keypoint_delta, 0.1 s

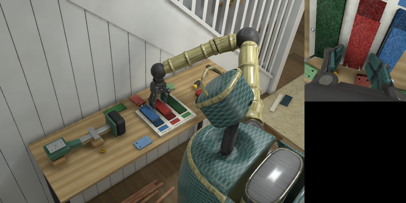R 40 1244 1349, 0 100 0, -80 0 -60, 72. Camera 1289, 0 68 74, 100 -1 0

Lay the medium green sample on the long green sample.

R496476500498501501501501497
